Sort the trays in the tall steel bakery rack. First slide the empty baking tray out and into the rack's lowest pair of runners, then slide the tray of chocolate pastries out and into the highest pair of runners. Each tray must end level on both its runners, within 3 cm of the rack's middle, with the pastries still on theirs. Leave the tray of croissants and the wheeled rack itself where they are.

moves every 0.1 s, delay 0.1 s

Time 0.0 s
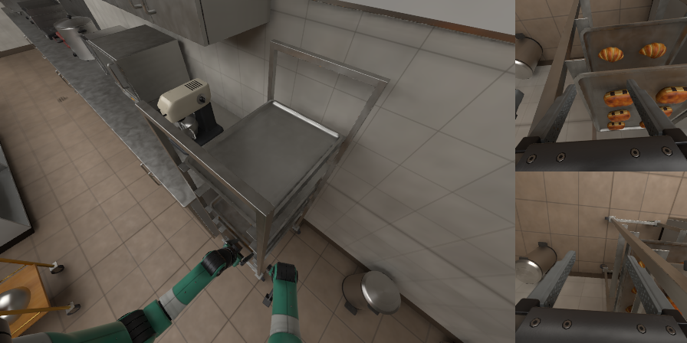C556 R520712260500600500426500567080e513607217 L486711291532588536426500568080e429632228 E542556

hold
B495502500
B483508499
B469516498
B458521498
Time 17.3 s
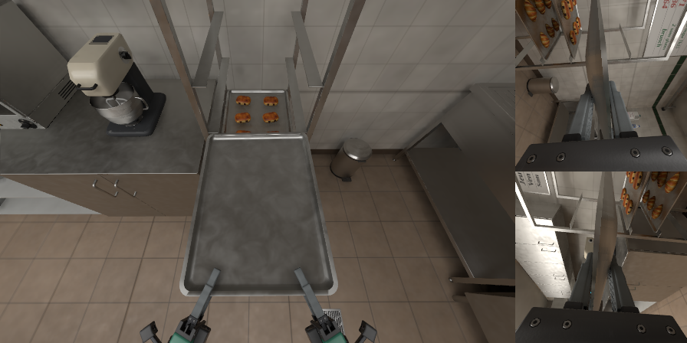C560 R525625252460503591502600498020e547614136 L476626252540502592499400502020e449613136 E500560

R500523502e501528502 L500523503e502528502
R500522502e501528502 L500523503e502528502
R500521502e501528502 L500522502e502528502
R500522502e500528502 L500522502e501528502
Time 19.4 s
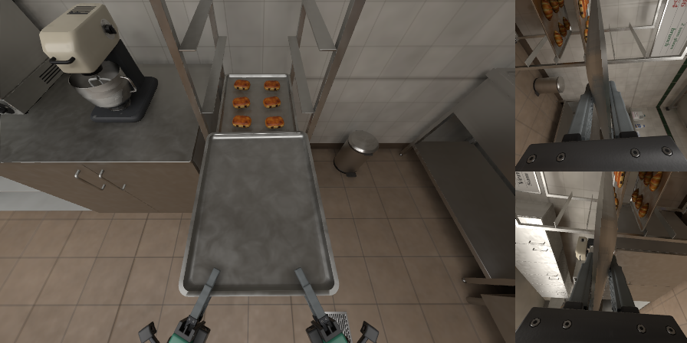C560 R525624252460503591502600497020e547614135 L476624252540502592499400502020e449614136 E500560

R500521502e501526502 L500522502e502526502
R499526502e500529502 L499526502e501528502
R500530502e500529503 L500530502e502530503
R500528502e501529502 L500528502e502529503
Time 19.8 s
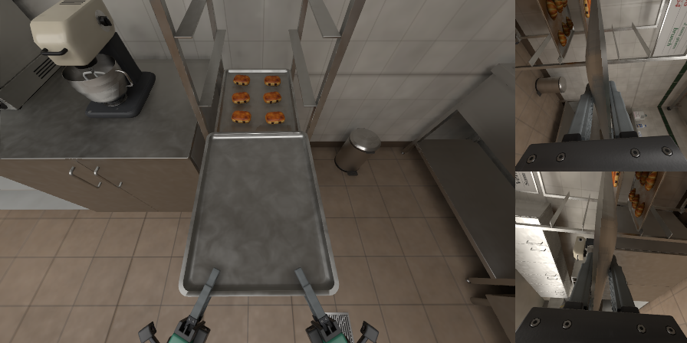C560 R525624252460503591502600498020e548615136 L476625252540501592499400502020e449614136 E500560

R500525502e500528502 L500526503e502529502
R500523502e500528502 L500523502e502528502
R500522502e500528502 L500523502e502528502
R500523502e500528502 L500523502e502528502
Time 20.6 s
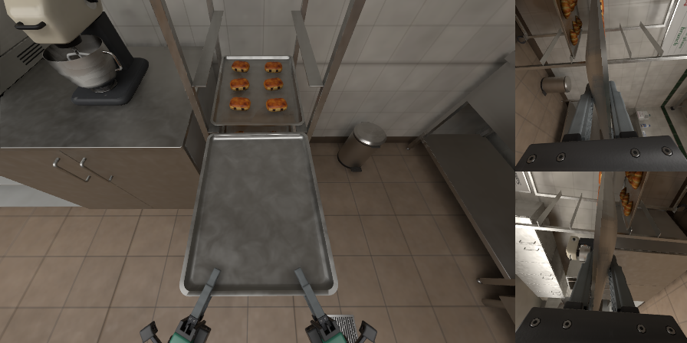C560 R525625252460503592502600498020e548615136 L476626252540502592499400502020e449615136 E500560

R499523502e500528502 L499523502e502528502
R499522502e500528502 L499522502e502528502
R500523502e500528502 L500524503e502529502
R500522503e500528502 L500523503e501529502
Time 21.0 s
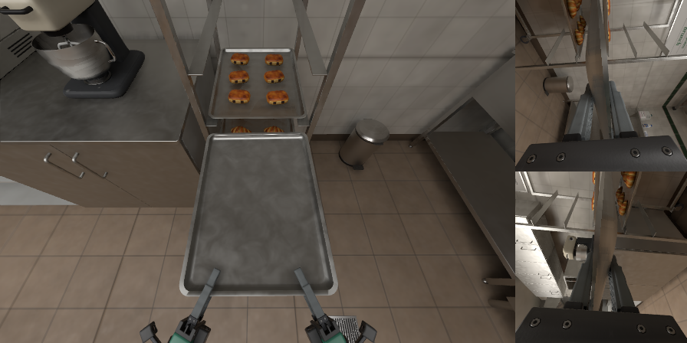C560 R525625252460503591502600498020e548615136 L476626252540502592499400502020e449615136 E500560

R500523502e499528502 L500524503e502529502
R500522502e499528502 L500522502e502528502
R500522502e500528502 L500522502e502528502
R500522502e500528502 L500522502e502528502
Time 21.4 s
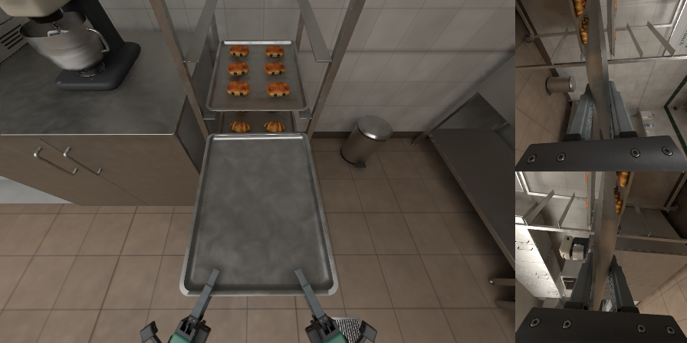C560 R525625252460503591502600498020e548615135 L476626252540502592499400502020e449615136 E500560

R500522503e500528502 L500523503e502528502
R500523503e500528502 L500524503e502528503
R500522503e500528502 L500522503e503528502
R500523502e500528502 L500523502e503528502
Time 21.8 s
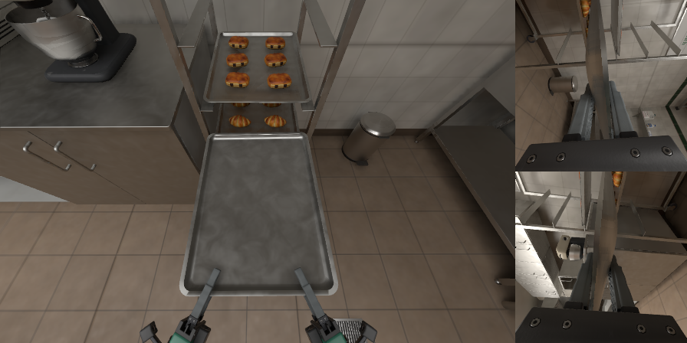C560 R525625252460503591502600498020e548615136 L476626252540501592499400502020e449615136 E500560

R500522502e500528502 L500522502e503528502
R500522502e500528502 L500523502e502528502
R500521502e500528502 L500522503e502528502
R500519502e500528501 L500519503e503528502
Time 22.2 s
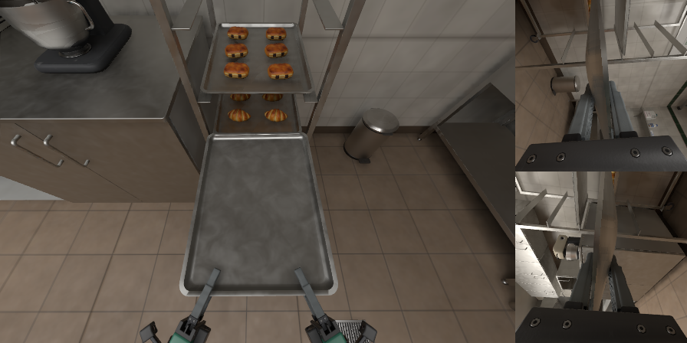C560 R525625252460503591502600498020e548615136 L476626252540502592499400502020e449615136 E500560

R500515502e500525501 L500515503e503526501
R499509502e500519502 L499509502e502519501
R499503503 L499503503
hold
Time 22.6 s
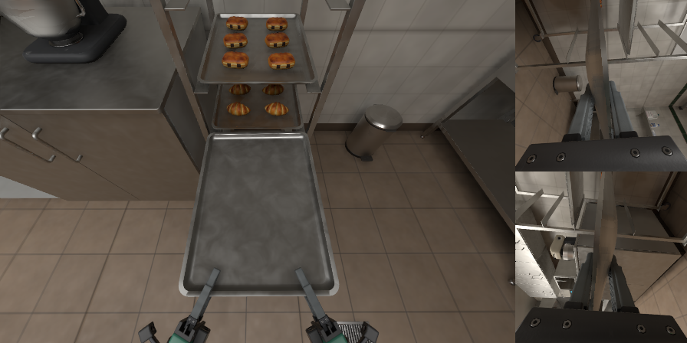C560 R525624252460503591502600497020e548614135 L476624252540502592499400502020e449613135 E500560

R500497503 L500498503
hold
hold
hold
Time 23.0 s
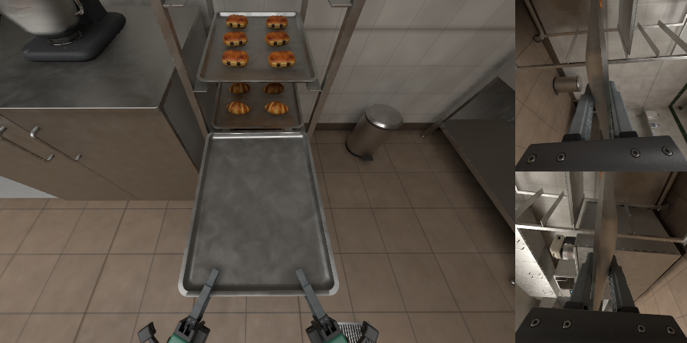C560 R525624252460503591502600498020e548614135 L476624252540502592499400502020e449613135 E500560

R500509503 L500509503
R500522503504500501500 L500523504
R500539504 L500540504504500500500
R500550503503500501500 L500551504
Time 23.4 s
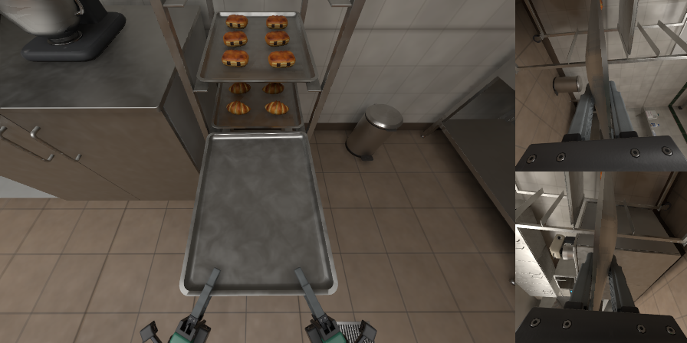C560 R525628253460501592502600499020e548615137 L476629253540500592499400501020e449615138 E500560

R500557503503500501500 L500557503503500500500
R501560502 L500560503
R501559503503500501500 L500560503503500501500
R501559503 L500560503
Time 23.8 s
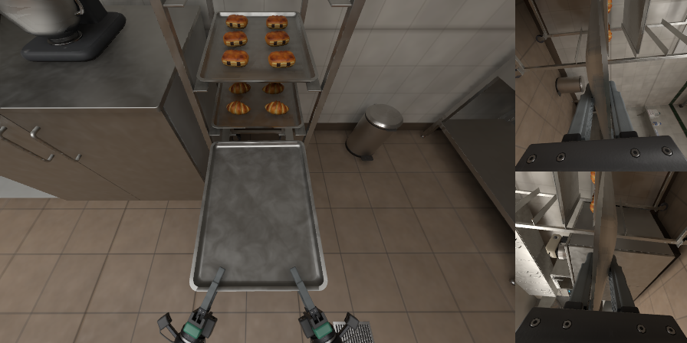C560 R525648253460499592501600501020e548620144 L476648253540498591499400498020e449620145 E500560

R500559503503500500500 L499560503503500500500
R501557502 L500558503
R501549502 L500551503
R501539502502500501500 L500539503502500501500
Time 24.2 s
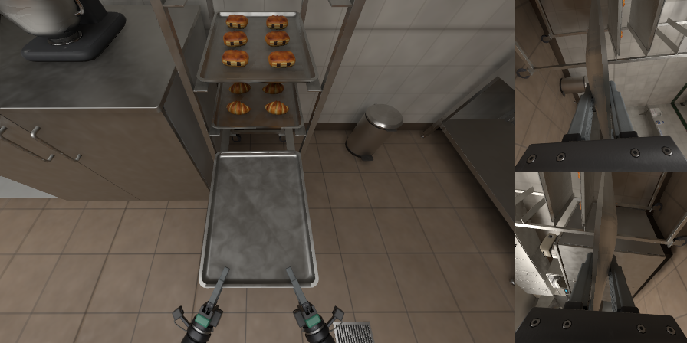C560 R525668254460498592502600503020e549626157 L476668254540496591499400496020e449627159 E500560

R500523502 L499523502
R500510501
hold
hold
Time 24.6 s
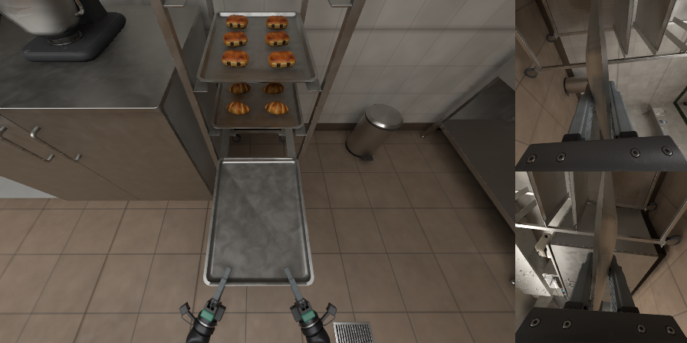C560 R525677254460498592501600502020e549628163 L476677255540497591499400497020e450628165 E500560

L499498500
hold
hold
hold
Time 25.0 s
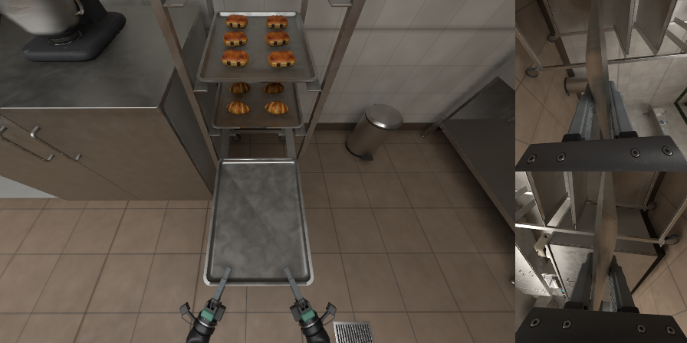C560 R525677254460499592502600502020e549628164 L476677255540497591499400497020e450628165 E500560

B501500500
B505500500
B513500500
B522500500
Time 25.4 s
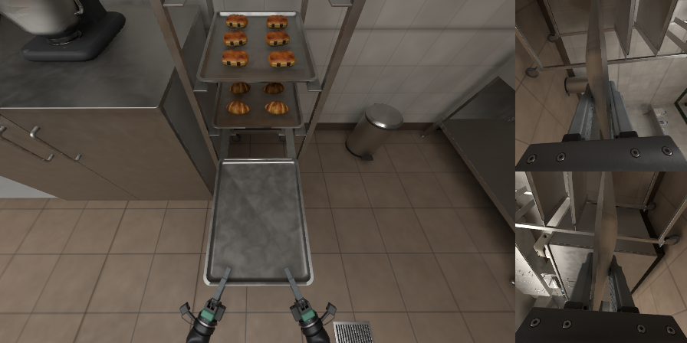C560 R525677254460499592502600502020e549628164 L476677254540498591499400498020e450628166 E500560

R501495504 B532500500
B541500500
B550500500
B557500500
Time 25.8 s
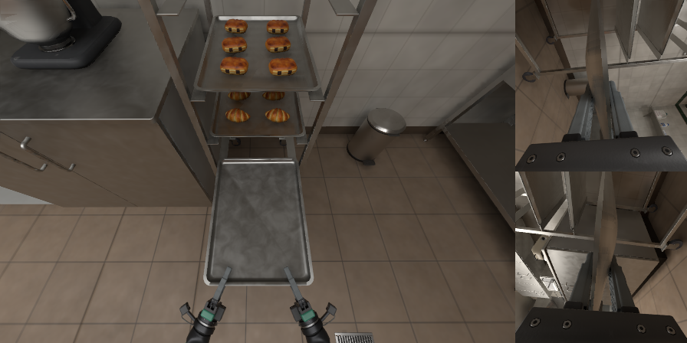C560 R525677254460499592502600502020e549628164 L476677254540497591499400498020e450628166 E500560

B563500500
B568500499
B571500499
B574500500
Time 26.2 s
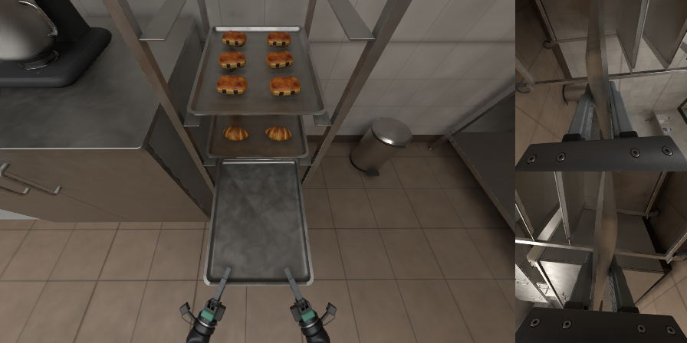C560 R525677254460499592502600502020e549628163 L476677255540497591499400497020e450628165 E500560

B576500500
B576500500
B574501500
B572501500
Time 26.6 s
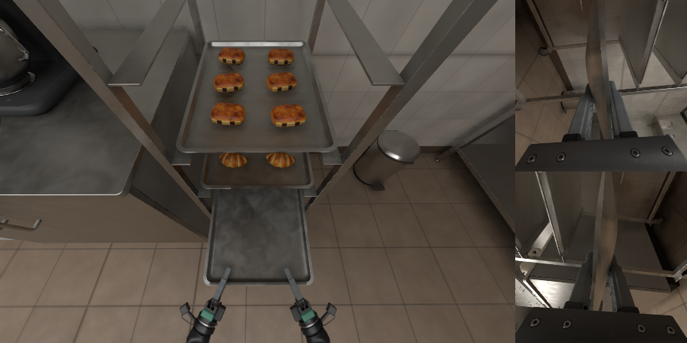C560 R525677254460499592502600502020e549628163 L476677255540497591499400497020e450629165 E500560

B568500500
B564500500
B557500500
B550500499
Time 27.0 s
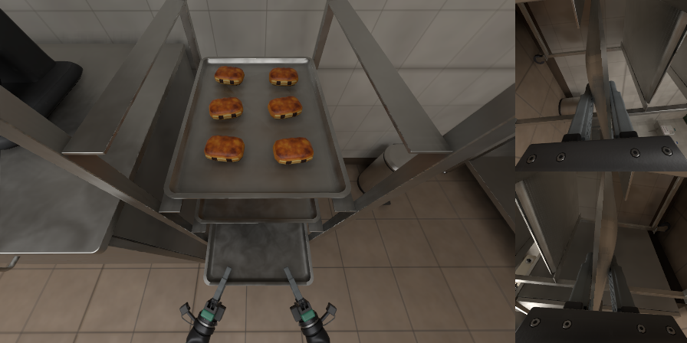C560 R525677254460499592502600502020e549628163 L476677255540497591499400497020e450629165 E500560

B542500499
B534500500
B525500500
B515500500
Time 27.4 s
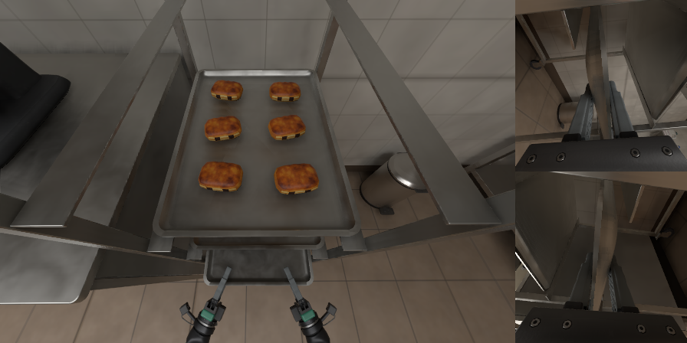C560 R525677254460499592502600502020e549628163 L476677255540497591499400497020e450629165 E500560

hold
L499497497
hold
hold
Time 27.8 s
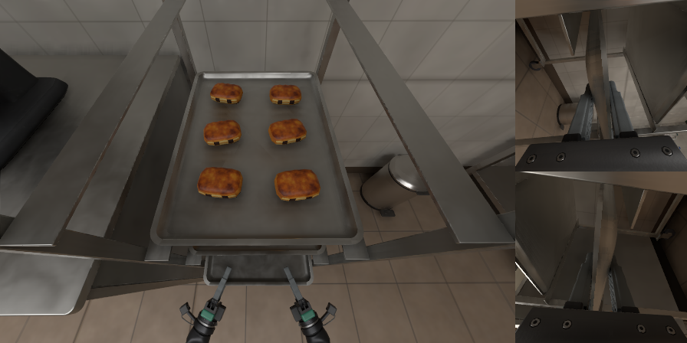C560 R525677254460499592502600502020e549628164 L476677254540498591499400498020e450628165 E500560

hold
hold
hold
hold
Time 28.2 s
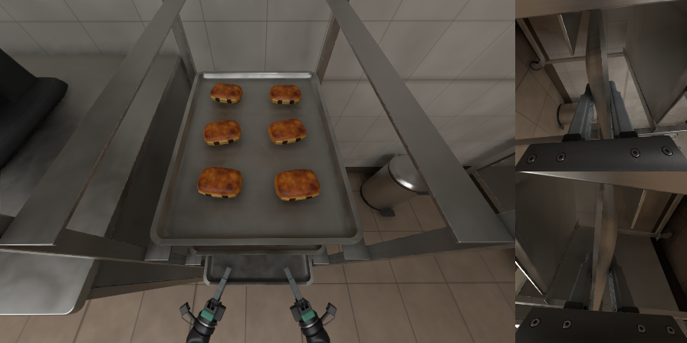C560 R525677254460499592502600502020e549628163 L476677255540497591499400497020e450628165 E500560

hold
hold
R499501509500500500500 L500501509500500500500
R499503517 L499503517
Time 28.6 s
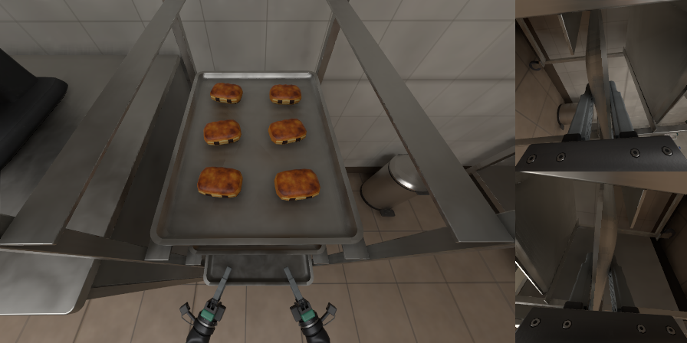C560 R525677254460499592502600502020e549628164 L476677255540498591499400498020e450628165 E500560

R498504527500500500500 L499505527500500500500
R498502533 L499503533502500500500
R498503536502499500500 L498503535
R498503535 L498503534
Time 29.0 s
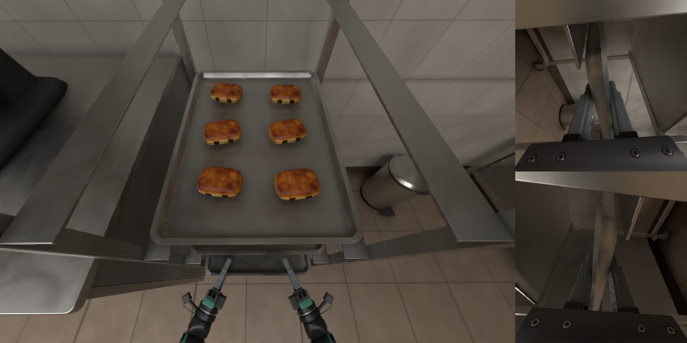C560 R524680264460502592502600499020e550630172 L476680264540501592499400501020e450630173 E500560

R499504531 L499504531
R500504527 L500504527501500500500
R500502518 L500502519
R500501509501500500524 L500501510501500500524
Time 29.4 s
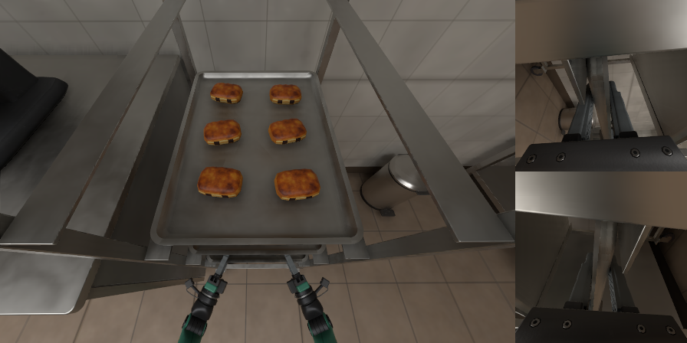C560 R524681274459501591501600500020e550631183 L475681274540500592499400500020e450631184 E500560

hold
hold
hold
hold
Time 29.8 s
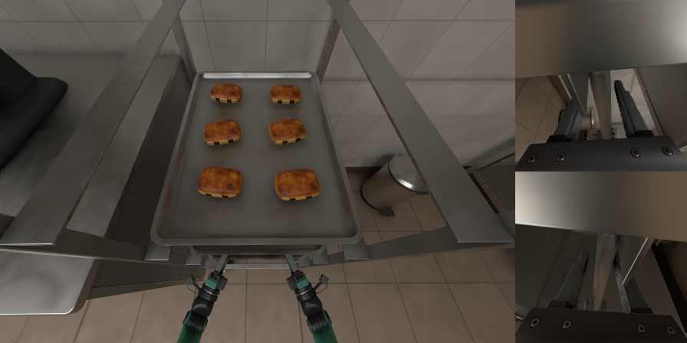C560 R524681274460500592501600500044e550631184 L475682274540499592499400499044e450631186 E500560

hold
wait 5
R500502500 L500501499
hold
R500502500
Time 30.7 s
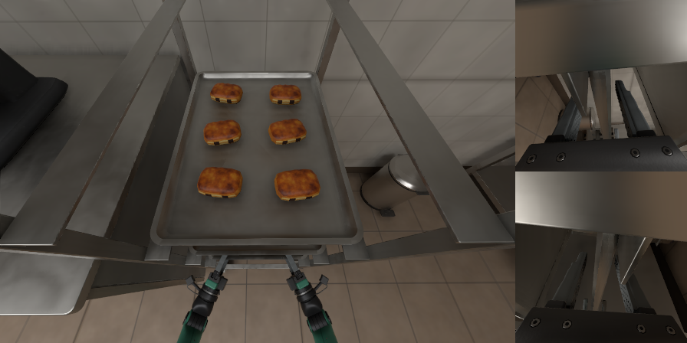C560 R524682274460500591501600501044e550631185 L475682274540499592499400499044e450631187 E500560

hold
hold
hold
R500500486500500501500 L500500485
R501499470499501501500 L500500469499500501500
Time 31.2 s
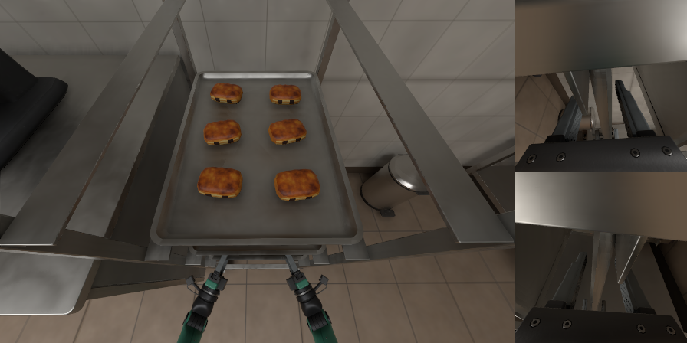C560 R524682273460500591501600501044e550631185 L475682274540499592499400499044e450631186 E500560

R502498451 L501499450
R502494441499501501500 L501495441
R502479449 L502480450
R501461466 L501461467
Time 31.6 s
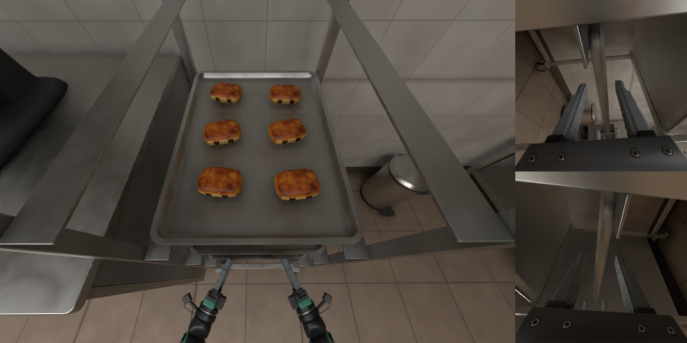C560 R525680256461501592500600499044e550629167 L476680257540501592500400501044e450629168 E500560

R501445484 L501445484
R500438493 L500437493
R500434499 L500434498
R500433501 L500433501
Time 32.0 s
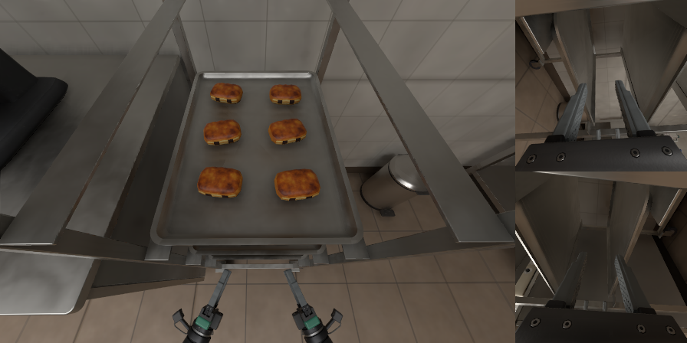C560 R525661252460501592500600499044e550622148 L476661252540501592501400501044e449622149 E500560

R501433502 L500433502
R501434501 L499433501
R500434500 L499434501
R500435500 L499435501
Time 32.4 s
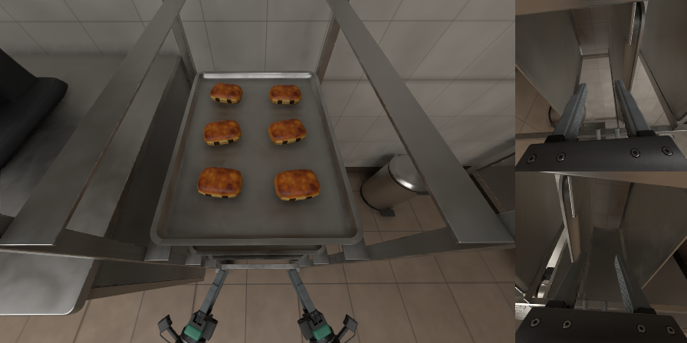C560 R525639252461501592500600499044e551616138 L476639252540501592501400501044e449616139 E500560

R501440501 L500440501
R501449501 L499449501
R501466501 L498466501
L499483501
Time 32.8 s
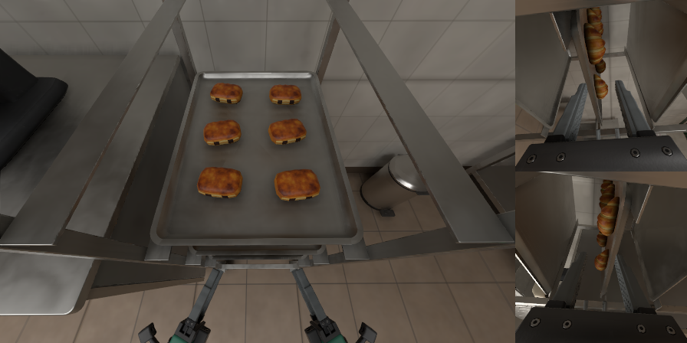C560 R525621252461501592500600499044e551613135 L476621252540501592501400500044e449613135 E500560

hold
hold
hold
hold
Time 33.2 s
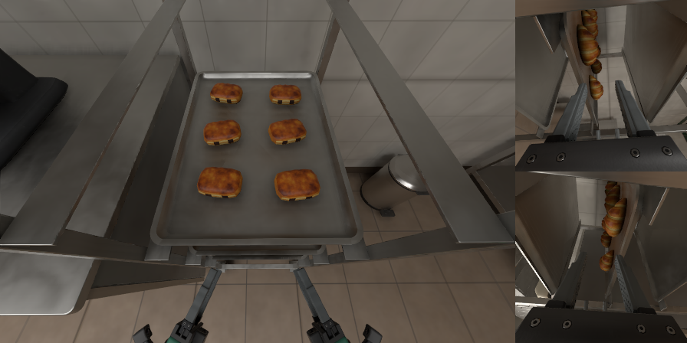C560 R525620252461500592500600500044e550613134 L476620252540500592500400500044e449613135 E500560

hold
R500499500 L500499500
R500494500e499494500 L500494500e505494500
R500487500e499487500 L500487500e505487500
R500479500e499479500 L500479500e504479500
